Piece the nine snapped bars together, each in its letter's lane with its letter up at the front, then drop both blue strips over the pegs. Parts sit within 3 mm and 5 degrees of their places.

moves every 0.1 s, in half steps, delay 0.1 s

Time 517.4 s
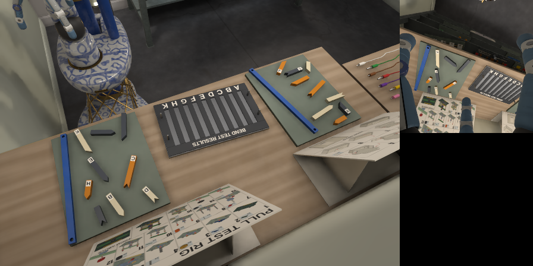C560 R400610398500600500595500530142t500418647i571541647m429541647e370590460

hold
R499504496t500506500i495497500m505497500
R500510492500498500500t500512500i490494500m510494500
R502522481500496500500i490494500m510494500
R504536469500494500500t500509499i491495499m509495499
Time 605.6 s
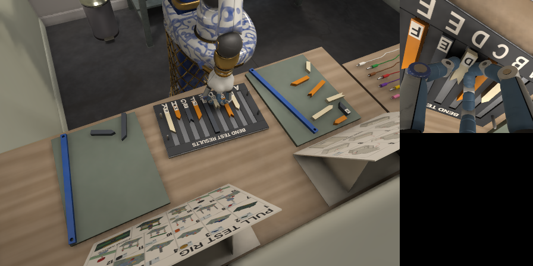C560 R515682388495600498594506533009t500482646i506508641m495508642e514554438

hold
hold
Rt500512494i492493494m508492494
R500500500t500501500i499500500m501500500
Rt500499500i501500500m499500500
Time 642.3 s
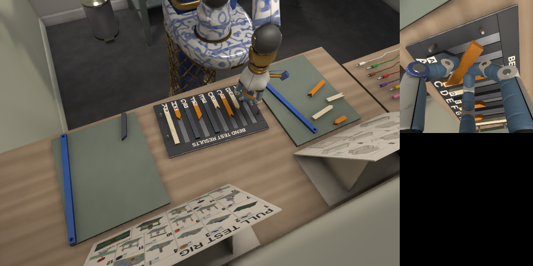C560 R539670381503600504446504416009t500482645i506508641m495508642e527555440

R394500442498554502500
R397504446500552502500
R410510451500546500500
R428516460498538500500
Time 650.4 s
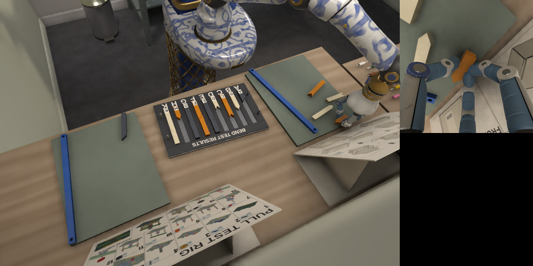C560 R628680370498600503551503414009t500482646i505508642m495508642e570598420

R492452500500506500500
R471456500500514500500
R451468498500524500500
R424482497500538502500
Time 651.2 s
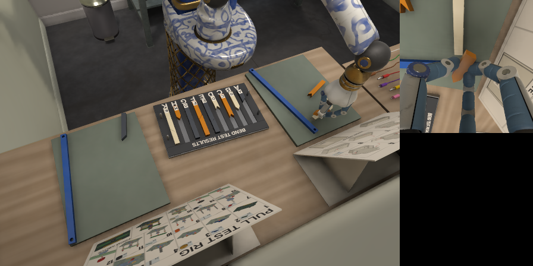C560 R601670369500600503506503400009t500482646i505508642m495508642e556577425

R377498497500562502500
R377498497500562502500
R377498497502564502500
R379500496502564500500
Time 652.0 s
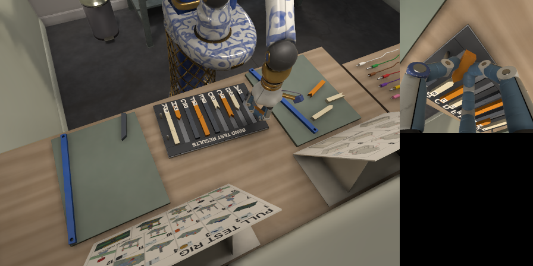C560 R546670367504600502421504439009t500482646i505508642m495508642e535561431

R416516499500542502500
R442514498500530502500
R467510499500518500500
R485506499
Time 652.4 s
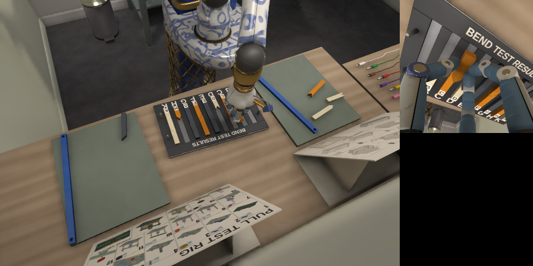C560 R530673367504600501407504464009t500482646i505508642m495508642e530561430

hold
R500500500500500502500
hold
hold
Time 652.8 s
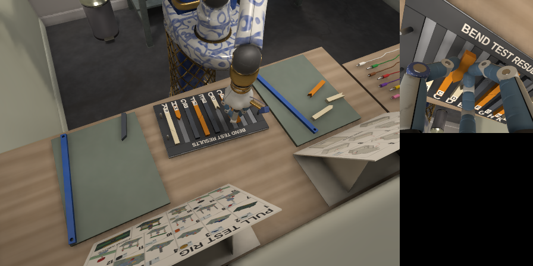C560 R529674367504600501406504466009t500482646i505508642m495508642e530561429

R502516498502500500500
R501532496502502500500
R501532496
R500526500
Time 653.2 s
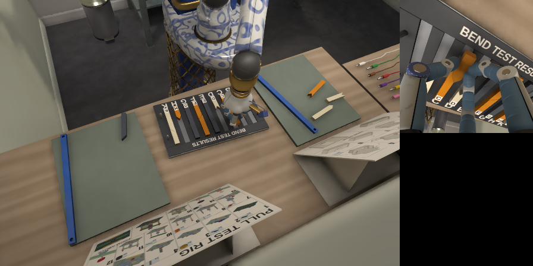C560 R529678366503600502406504467009t500482646i505508642m495508642e531563427

R499518504
R499512504
R499508504
R498508502
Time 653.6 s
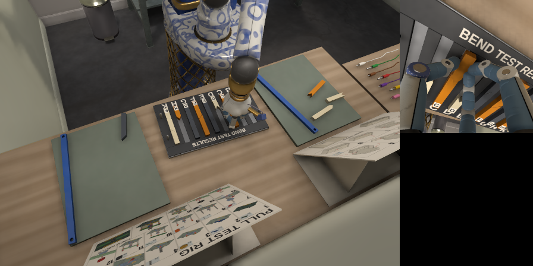C560 R529682367504600502406504467009t500482646i505508642m495508642e531564425

hold
hold
R500502500t500511495i492493494m508493494
R500500500t500500499i499500500m501500500
Rt500499500i501500500m499500500
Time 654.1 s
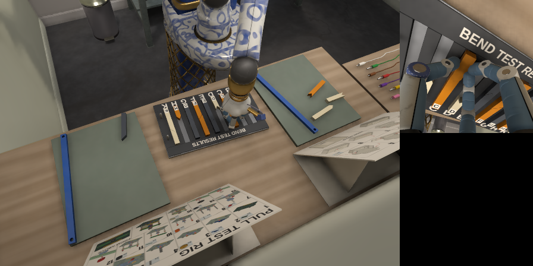C560 R529682367504600502406504467009t500482646i506508642m494508642e531565424

Rt500499500i501501500m499501500
R500500500t500498500i502501500m498501500
Rt500497500i502501500m498501500
Rt500493500i510503502m490503502
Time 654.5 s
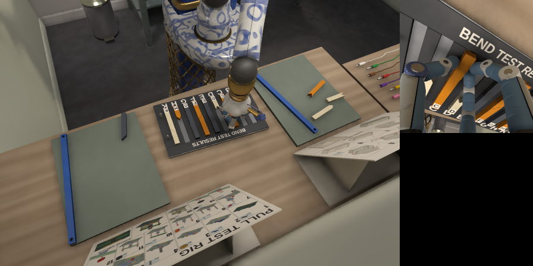C560 R529682367504600502406504467015t500479646i508510643m492510643e531565424

Rt500492501i513503503m487503503
Rt500492501i512503503m488503503
R500498500t500494501i508502502m492502502
R500488500t500498500i506501502m494501502
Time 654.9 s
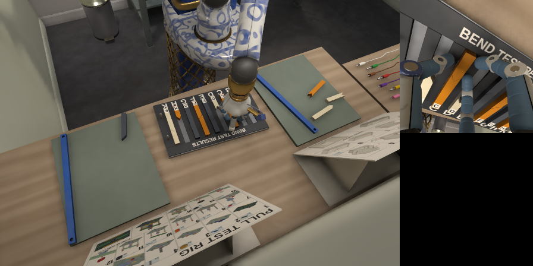C560 R529682367504600502406504467033t500471646i519512645m481512645e531564425

R500474500t500503500i505501502m495501502
R502460500500498500500i502500501m498500501
R508452500500494500500
R527458503500484500500
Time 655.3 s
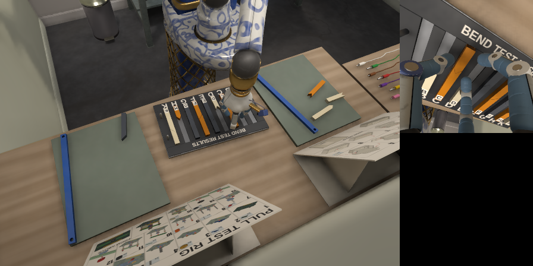C560 R529676367504600502406504466038t500472646i523513647m477513647e530562427

R548468506500470500500t500501500
R575484509500454500500
R598494510500440500500
R613500513500430500500
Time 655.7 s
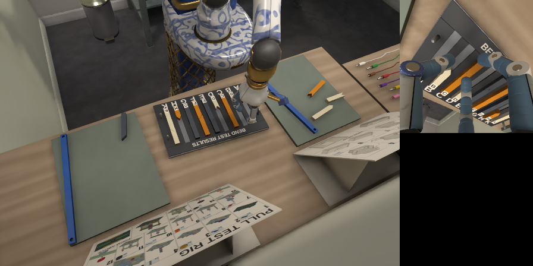C560 R543670368503600503419504441037t500473646i523513647m477513647e532560432

R617502515500426500500
R620500516500424500500
R622500516500424500500
R622500516500424498500
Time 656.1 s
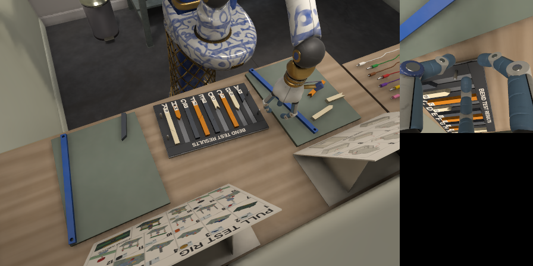C560 R569670372500600503465503407037t500474646i523513647m477513647e540562432

R621500514500424498500
R619502514500426498500
R617506515500428498500
R603512513500436498500
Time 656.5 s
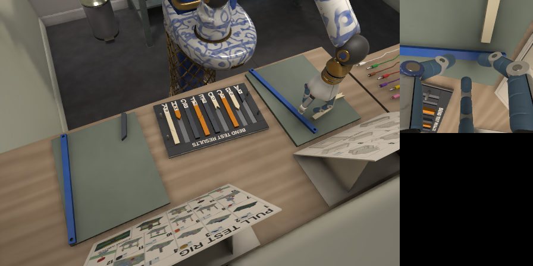C560 R596670375498600503522503403037t500474646i523513647m477513647e549569429

R580520510500448498500
R555520507500464498500
R534516505500480498500
R515508501500492498500
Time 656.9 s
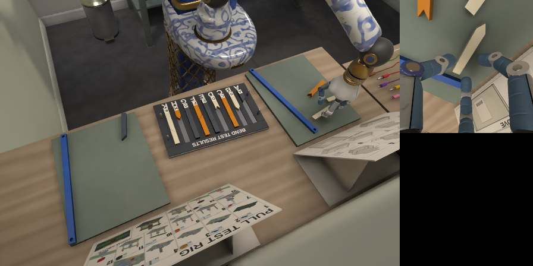C560 R612674377498600502555503416037t500474646i523513647m477513647e558578426

hold
hold
R500500500500500500500
hold
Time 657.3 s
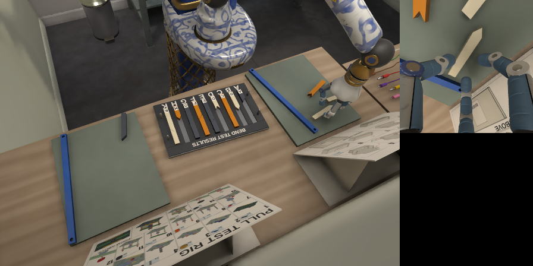C560 R613675377498600502556503417037t500474646i523513647m477513647e559579426

hold
R498512502
R498526502
R500532500500498500500
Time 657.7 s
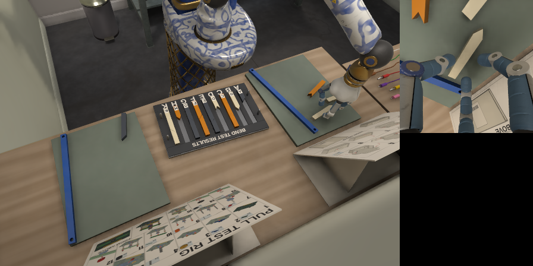C560 R613677378498600502557503418037t500474646i523513647m477513647e559579425

R500528500
R500520500
R500512500
R500506500
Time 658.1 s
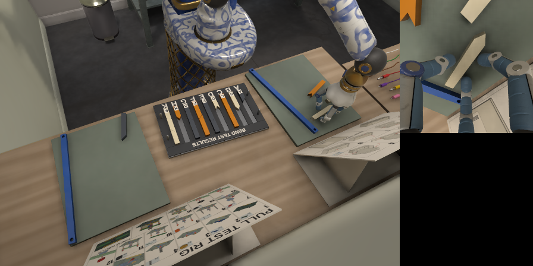C560 R613682377498600502557503418037t500474646i523513647m477513647e561582424

hold
hold
Rt500505500i495497500m506497500
R498498500t500511500i490495500m510494500
Rt500503499i495497498m506497498
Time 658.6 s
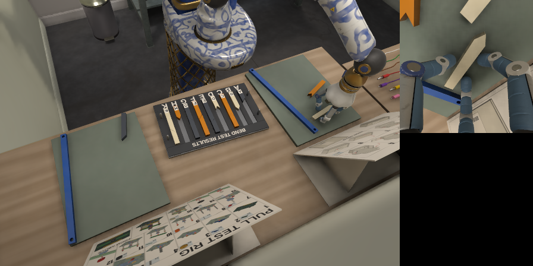C560 R613683377498600502557503418033t500476647i522512647m478513647e561582424

Rt500511496i485492493m515491493
Rt500518491i478487486m522487486
Rt500523488i474485483m526485482
R500498500t500522488i483486488m518486487
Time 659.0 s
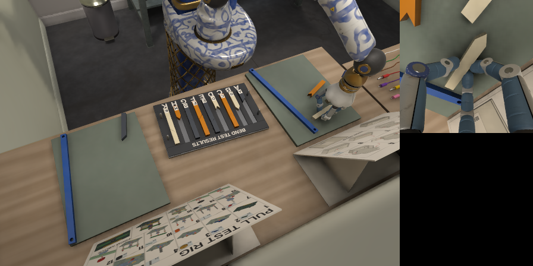C560 R613683378498600502557503418011t500481646i507508642m493508642e561582424

R500496500t500524487i484486487m513485489
R500486500t500522488m516486486
R500474500
R498460500m517486486
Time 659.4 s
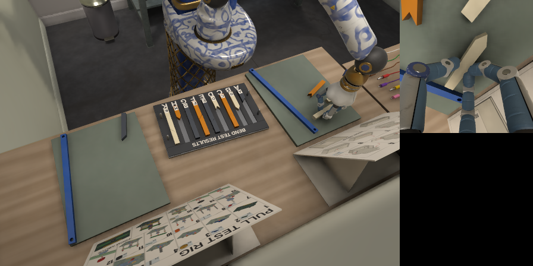C560 R613680377498600502557503418009t500482645i505508641m494508642e560581424

R492452500500496500500
R471456498500488500500
R446468497500478500500
R417482495500468500500
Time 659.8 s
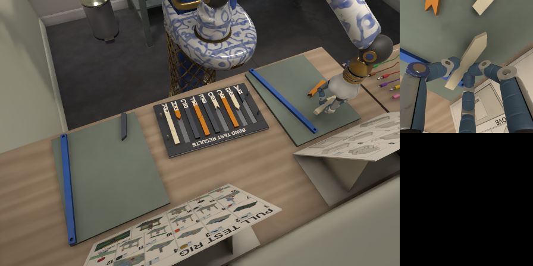C560 R608671377498600502563503422009t500482645i505508641m494508642e557576426

R394494493502458502500
R380498490502450502500
R371500490500446502500
R368500493500446502500
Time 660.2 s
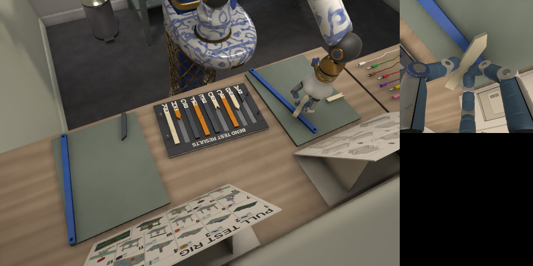C560 R584670375498600502585503448009t500482645i505508641m494508642e543567427

R368498493500446502500
R367498491500446502500
R367498491500446502500
R369500490500446502500
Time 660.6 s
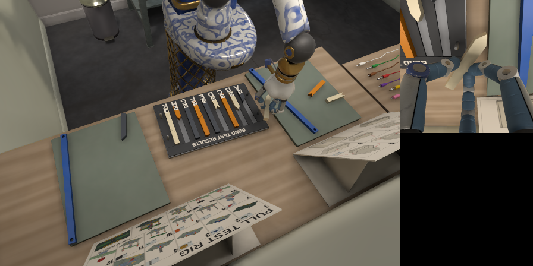C560 R554670373497600500599503487009t500482645i505508641m494508642e527560430

R376504491500446502500
R391510494500452502500
R411514494500462502500
R438514496500474502500
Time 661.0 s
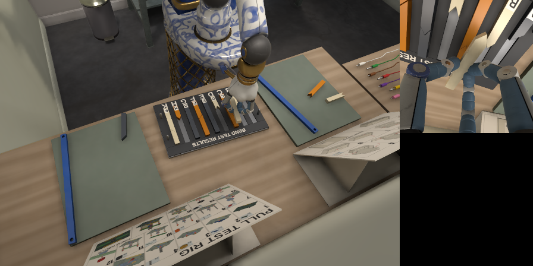C560 R528672371497600499597503524009t500482645i505508641m494508642e514557432

R463512497500486502500
R484506499500494500500
R496502499500498500500
hold
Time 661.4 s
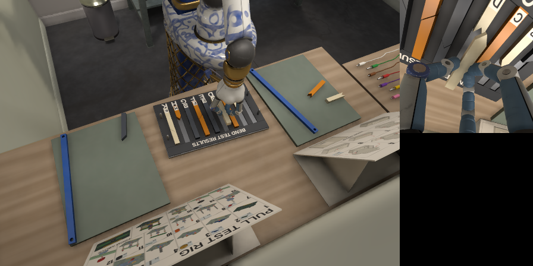C560 R521674371497600499594503534009t500482645i505508641m494508642e510558431

hold
R502516498498500502500
R501532496497500505500
R499532496
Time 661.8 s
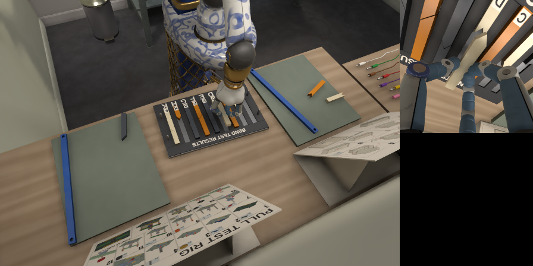C560 R521676370495600498594505534009t500482645i505508641m494508642e510558430

R500526500498500502500
R499518504
R499510504
R498506502
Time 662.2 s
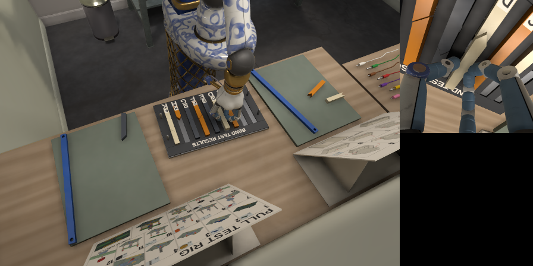C560 R521682370494600497594507534009t500482645i505508641m494508642e511561427

R500506500
R500504500
hold
hold
Rt500511495i492493494m509492494
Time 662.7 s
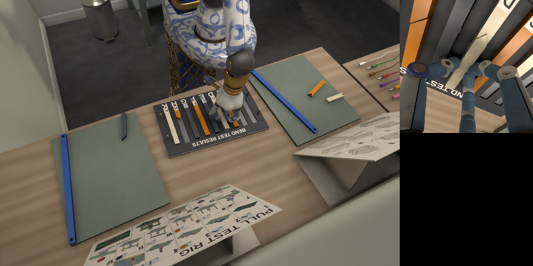C560 R521683370494600497594507534009t500482645i505508642m494508642e511561426

R500498502t500499500i499500500m501500500
Ri501500500m499500500
Rt500499500i501501500m499501500
Rt500499500i502501500m498501500
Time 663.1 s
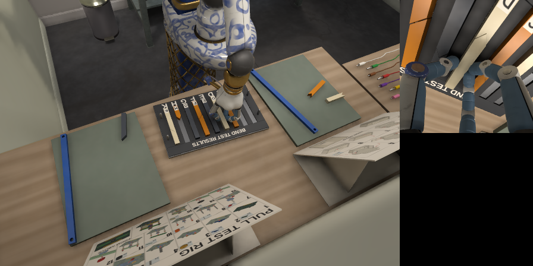C560 R521682371494600497594507534013t500479646i507509642m493509643e511561426

Rt500498500i502501500m498501500
Rt500494500i509503502m491503502
Rt500494500i512503503m488503503
Rt500496500i512503503m488503503
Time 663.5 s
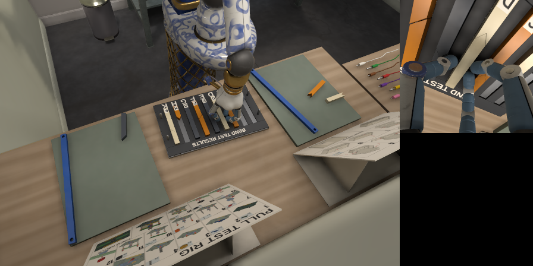C560 R521682371494600497594507534021t500476646i511511643m488511644e511561426

Rt500499500i508502502m492502502
Rt500500501i506501502m493502502
Ri506501502m493502502
R502500500i506501502m493502502
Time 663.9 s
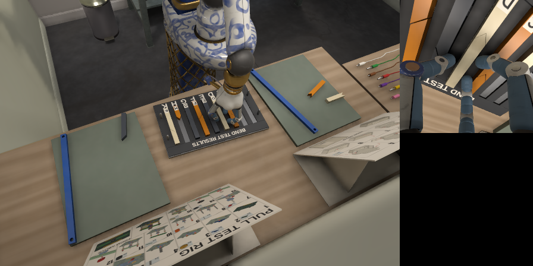C560 R521682371494600497594507534033t500473646i520512645m480512645e511561426

R500490500i506502502m493502502
R500476498i505502502
R498460498i500501501m499501501
R490452500i498500500m503500500
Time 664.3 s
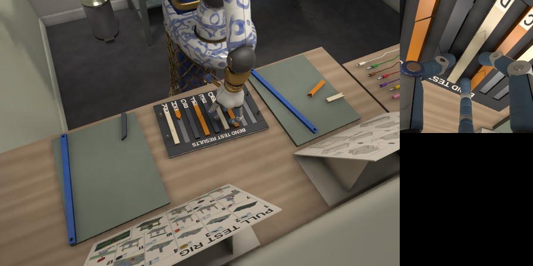C560 R521678371494600497594507534041t500473647i526514647m474514647e511560428

R471458498
R452468494502502500500i498499499m503499499
R425484491502506498500
R402496490500506498500
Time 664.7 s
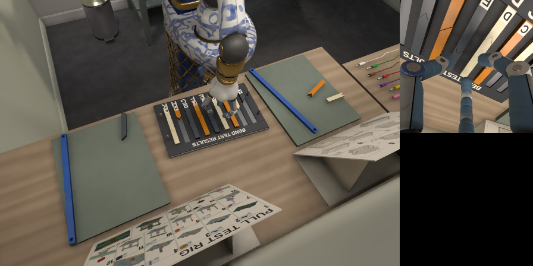C560 R513670370494600498594506533038t500473647i523514647m476514647e509557433

R385500487500506500500
R379500486502508500500
R377500487500508500500
R377500489500508500500
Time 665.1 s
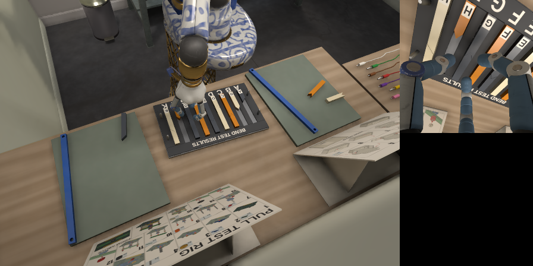C560 R487670367496600499596505527037t500473647i523513646m477513647e499558432

R377500489500508500500
R377500487500508500500
R377502487500508500500e453532479
R381506488500506500500
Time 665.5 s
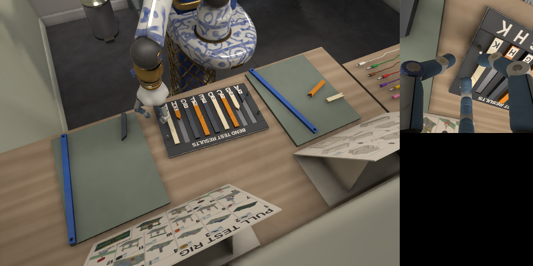C560 R460670364497600499598503522037t500473647i523513646m477513647e488563429

R398514488498506500500
R416520491498506500500
R442520494
R467516497500502502500
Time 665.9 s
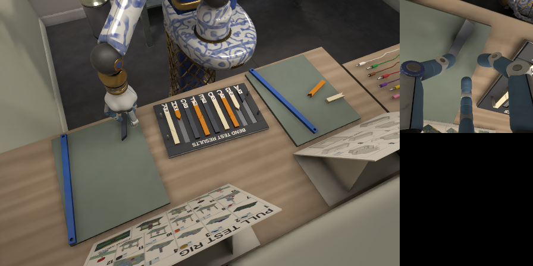C560 R439673362498600500598502518037t500473647i523513646m477513647e477572424

R485508499
hold
hold
hold
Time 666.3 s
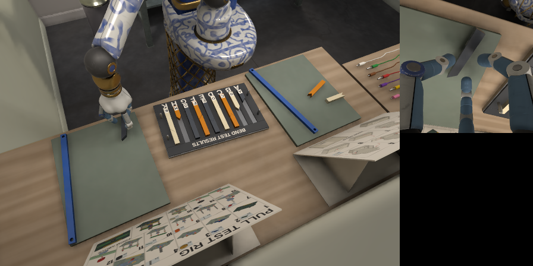C560 R436675361497600500599503517037t500473647i523513646m477513647e474575423

hold
R500514500
R500528500
R502532502
R502528502
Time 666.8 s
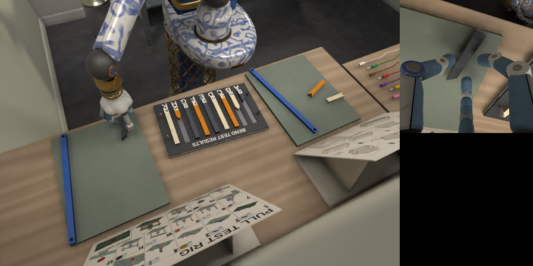C560 R435678361497600500599503517037t500473647i523513646m477513647e474576422

R500520500
R500514500
R500506500
hold
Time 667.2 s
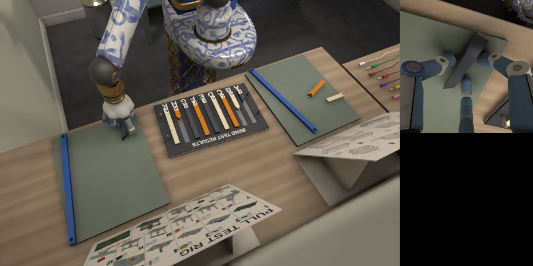C560 R436683361497600500599503517037t500473647i523513646m477513646e473578421

hold
R500500500t500507499i496498500m504498500
R500498500t500512499i491495500m509495500
Rt500504499i496498499m504498499
R500498500t500510496i487493494m513492494
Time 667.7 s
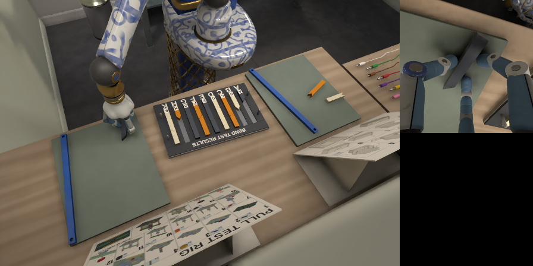C560 R436683361497600500599503517029t500479646i520512647m479512647e473578421

Rt500517491i479487487m521487487
Rt500522488i475485483m526485483
Ri482486487m518487487
R500496500t500524487i489486491m511486491
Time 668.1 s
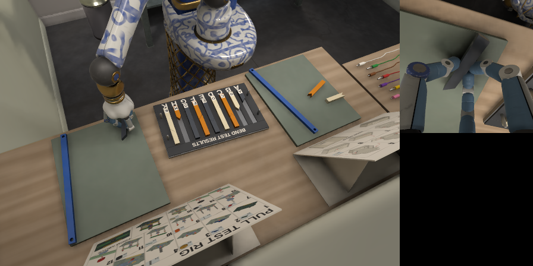C560 R436683361497600500599503517010t500482646i506508641m494508641e473578421

R500486500t500522488i485486488m515486488
R500474500
R502460500
R508452500500506500500
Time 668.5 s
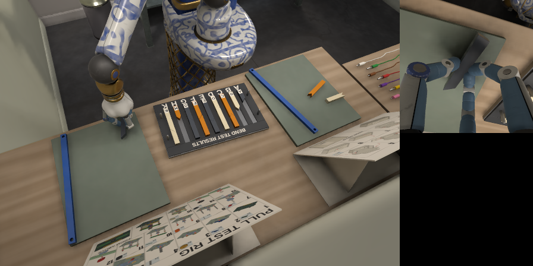C560 R436680361497600500599503517009t500482645i506508641m494508641e474576422

R523456503500518500500
R542468508500532500500
R564482511500550500500
R582494514500566500500
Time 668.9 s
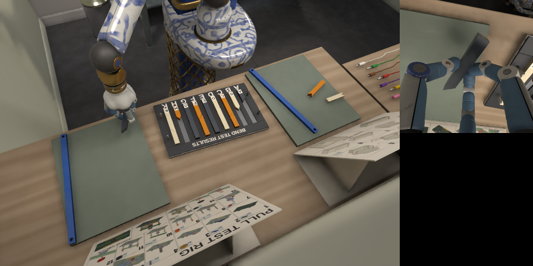C560 R441671362496600500600504503009t500482645i506508641m494508641e479571425

R597498515502576500500
R603500515502582498500
R605500515502584498500
R606498517502584500500
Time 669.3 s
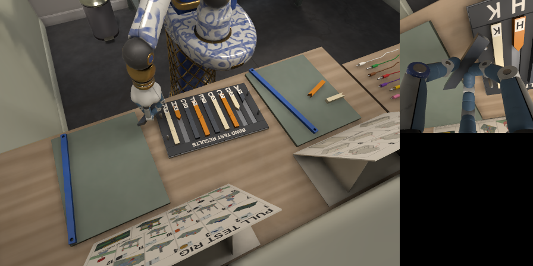C560 R461670366497600501586503449009t500482645i506508641m494508641e492564427

R606498517502584500500
R603500515500584500500
R603500515500584500500
R603500515502584498500
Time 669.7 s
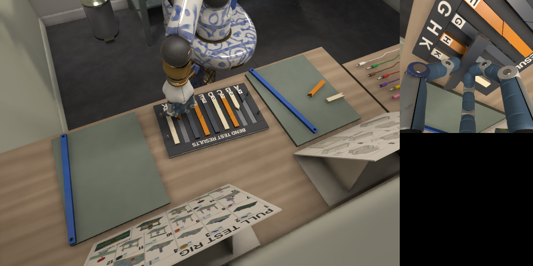C560 R485670369498600503538503408009t500482645i506508641m494508641e506559430

R603498515502584498500
R605498515500584500500
R606500517500584500500
R604500517500584498500
